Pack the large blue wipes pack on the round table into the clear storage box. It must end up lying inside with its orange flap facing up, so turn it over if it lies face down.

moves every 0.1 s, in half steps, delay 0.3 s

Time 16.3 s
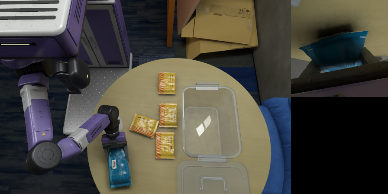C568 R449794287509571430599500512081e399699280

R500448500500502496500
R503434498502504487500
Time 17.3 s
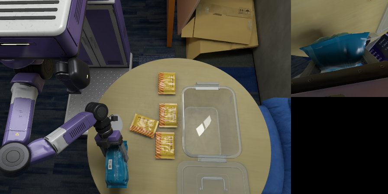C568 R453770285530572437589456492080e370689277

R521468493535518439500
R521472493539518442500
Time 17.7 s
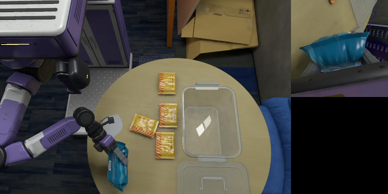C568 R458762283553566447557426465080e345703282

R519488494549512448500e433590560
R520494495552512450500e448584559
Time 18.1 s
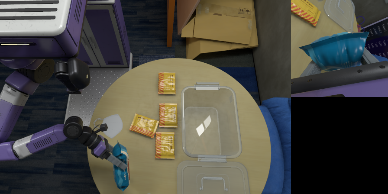C568 R462758281572557459520427434080e328723293

R519504496559504458500e478540535
R517506497556502462500e487520521
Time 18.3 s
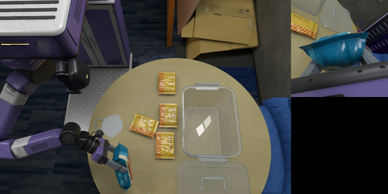C568 R464758281578552465508436423080e326727296

R514506497553502468500
R510502497541502475500
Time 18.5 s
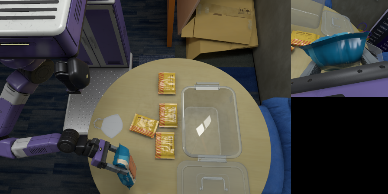C568 R466759280587543475494459409080e322736303

R505500497527500483500
R503498498515500489500
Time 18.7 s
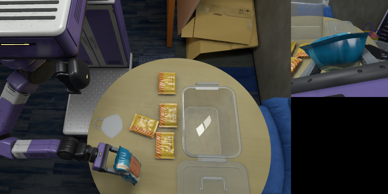C568 R468760279592536483489480403080e321737304

hold
hold
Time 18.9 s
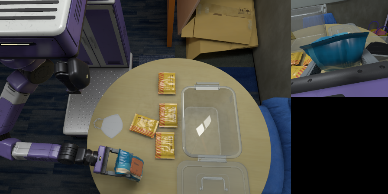C568 R469761279594530487487495401080e321736304

hold
hold
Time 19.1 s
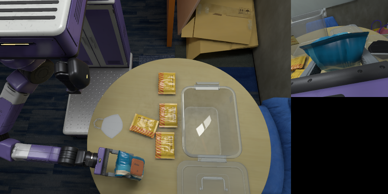C568 R469761278595528488487500401080e321736303

hold
R500496504
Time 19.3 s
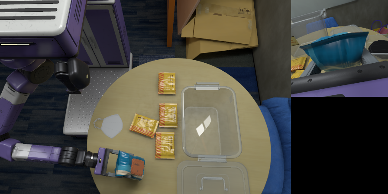C568 R469761278595528488487500401080e321736303

hold
hold
R500494500
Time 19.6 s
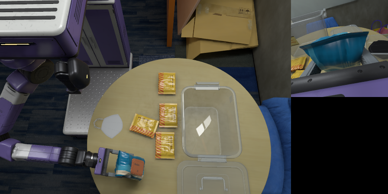C568 R469761279595528488487500401079e321736304

hold
hold
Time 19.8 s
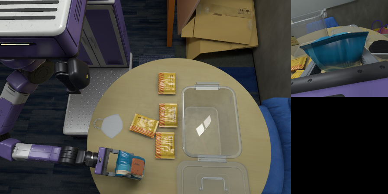C568 R470761279595528488487500401079e321736304

hold
hold
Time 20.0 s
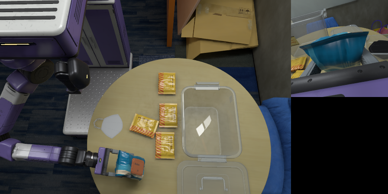C568 R470761279595528488487500401079e321736303

hold
hold
hold
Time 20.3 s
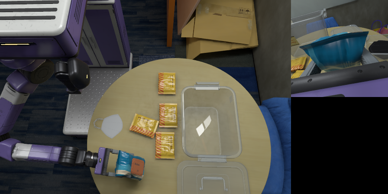C568 R470761279595528488487500401079e321736303

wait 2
R499502503
R499510503499500498508
R498522501
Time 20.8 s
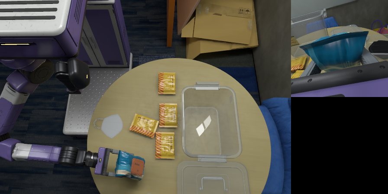C568 R470761279595528488487500401079e321736303

R496534500500500500510
R488540502
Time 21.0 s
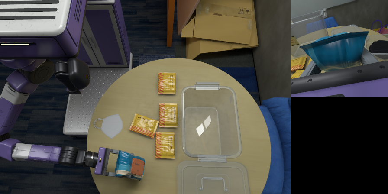C568 R470762279595528488487500401079e321737304

R480540505500500500497
R468540504
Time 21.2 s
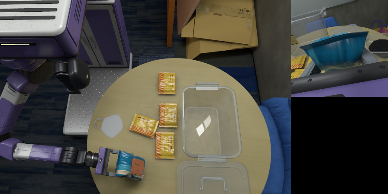C568 R470764279595527488487500401081e321737304

R463542504500500500504
R463542504
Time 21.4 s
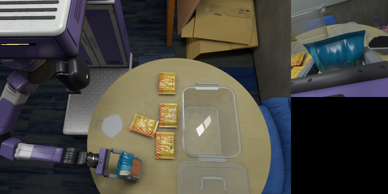C568 R468769279595527488487500401090e320738306

R466546505501500502508
R471538505
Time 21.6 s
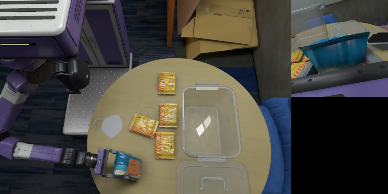C568 R464773279595527488487499401088e317736306

R477534504
R486526503
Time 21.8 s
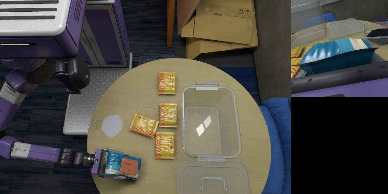C568 R460779280596527488487500401097e316734307

R492518502501500502513
R497510502
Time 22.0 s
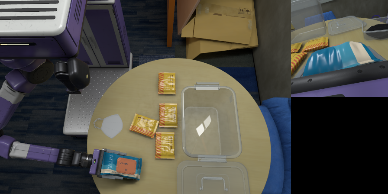C568 R457783280596527488487500401098e315732307

R501502502500498504500
R501498502500500509500
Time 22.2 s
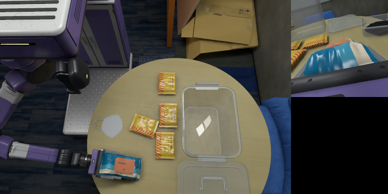C568 R456785281596526488487500401107e315732307

R500498500503500517500
R500498500503500530500e500492496
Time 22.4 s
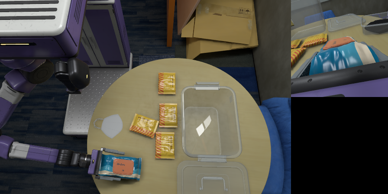C568 R455786281596527488487500401110e315731306

R500498500505500541500
R498498501506500552500
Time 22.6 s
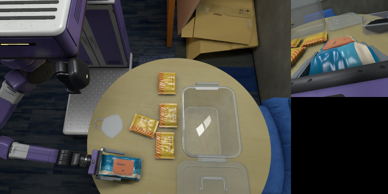C568 R455786281595530488487500401110e315731306

R496498500508500560500
R496494500506500561500
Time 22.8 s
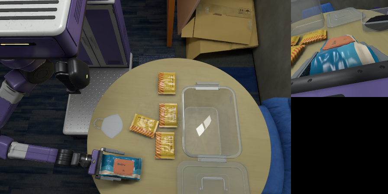C568 R455786281592538489488500401110e315731306

R494494501506500561500
R493494504506500556500
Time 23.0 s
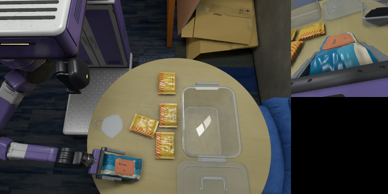C568 R455786281580559490488500401110e320724298

R494494501506500547500
R496494500502500533500
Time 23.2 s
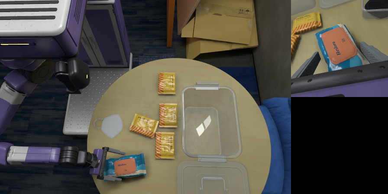C568 R455786280569571491488500401110e325719294

R497494502502500520500
R497496502501500511500
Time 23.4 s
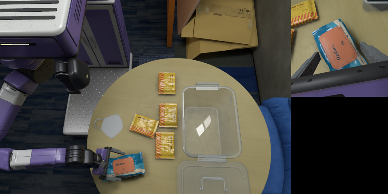C568 R454785281549587494488500401110e340704284

hold
R501498502
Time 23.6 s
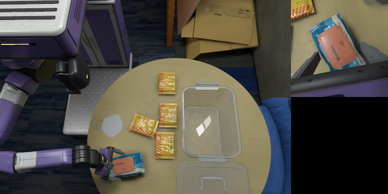C568 R453785281540592495488500401110e344700282

hold
hold
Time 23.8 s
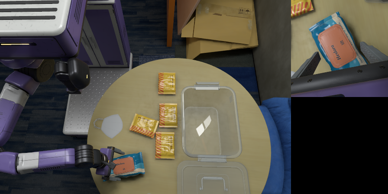C568 R453785281537593495488500401110e346699281

R500500500500494500500
R501502502500488500500
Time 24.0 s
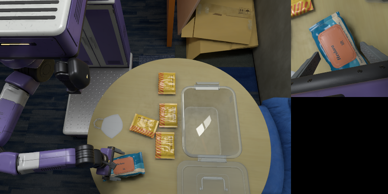C568 R453785281537593495488500401110e346699281

R503504501500478500500
R504510500500470500500
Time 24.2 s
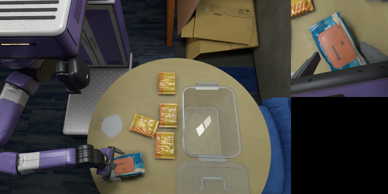C568 R453785281537593495488500401110e346699281

R504516500500470500500
R504522503500474500500
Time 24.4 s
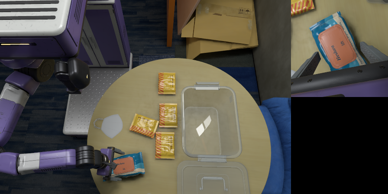C568 R454785281537593497492500400110e346699281

R501524502500484500500
R501524502500492500500
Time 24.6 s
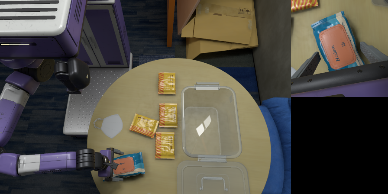C568 R454787281537593502506500400110e347700281

R500518500
R498510501
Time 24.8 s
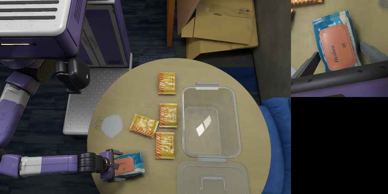C568 R455790281537593506515500401110e348702280

R498502501
hold
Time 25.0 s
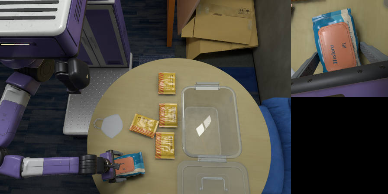C568 R455793281536593506517500401110e349704280

hold
R500498500499500498467
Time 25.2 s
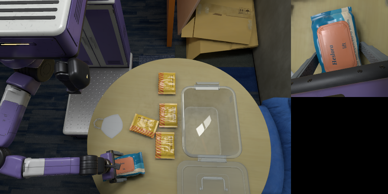C568 R455794281536593506517500401110e349704281

hold
hold
hold
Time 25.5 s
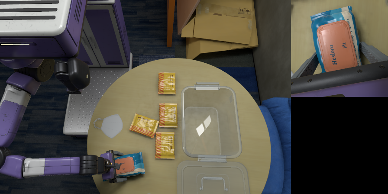C568 R455794281537593506517500401110e348704281

hold
hold
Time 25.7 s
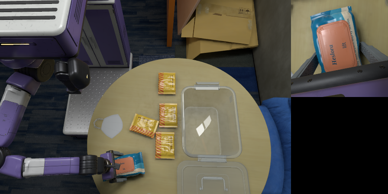C568 R455794281537593506517500401090e348704281

R500496500500500500495
hold
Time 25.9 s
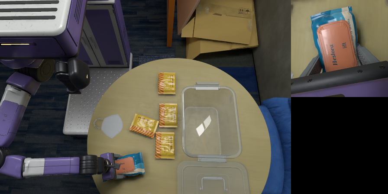C568 R455794281537593506517500401081e348704281

hold
hold
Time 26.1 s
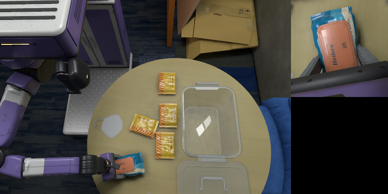C568 R455794281537593506517500401080e348704281

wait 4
Re497510502
Re490540508
Re484562513
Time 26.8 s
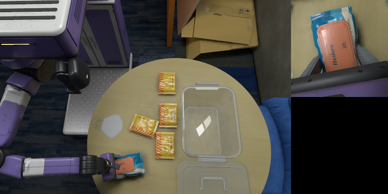C568 R455794281537593506517500401079e348704281

Re486570517
Re488574520
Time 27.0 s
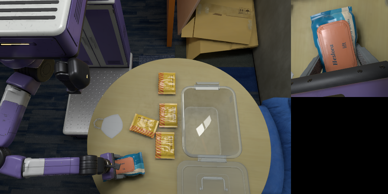C568 R455794281537593506517500401079e347708281

Re495578524
Re498574524
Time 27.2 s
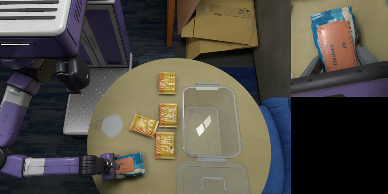C568 R455794281537593506517500401079e346716283

Re503570526
Re504568528
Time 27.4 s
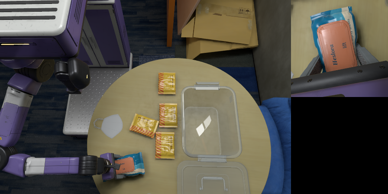C568 R455794281537593506517500401079e345724286

Re509568529
Re515568531
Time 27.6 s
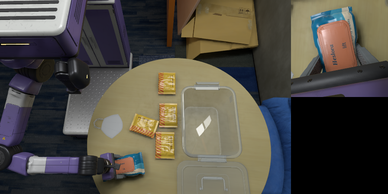C568 R455794281537593506517500401079e345732289

R500492500e514546522
R500482500e507512505
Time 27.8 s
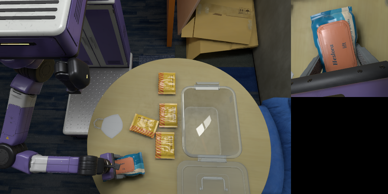C568 R455794281537593506517500401079e346739292

R501464502e502488492
R499444503
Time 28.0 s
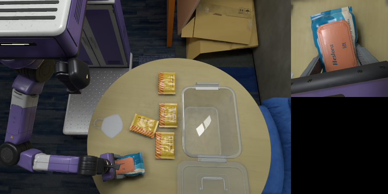C568 R455794281537593506517500401079e347745294

R502424503502502499500
R505412502502506499500
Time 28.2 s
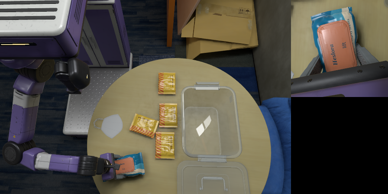C568 R455793280537593506517500401079e348745294

R516408507502514499500
R526406513503522496500
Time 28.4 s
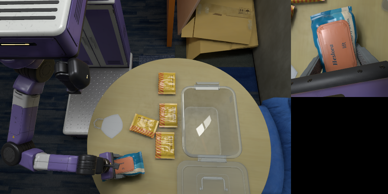C568 R455786281537593506517500401079e348740291

R537406516503530494500e537466477
R544406517503536494500
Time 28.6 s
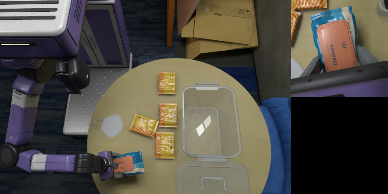C568 R456776281537593505513500401079e350735288

R548406521503538494500
R550408520503540494500
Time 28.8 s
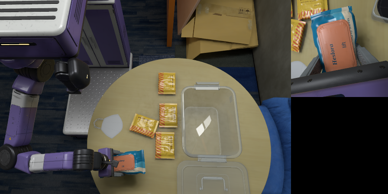C568 R458769282538592503507501400079e351733287

R555416524505540493500
R563428527506540490500
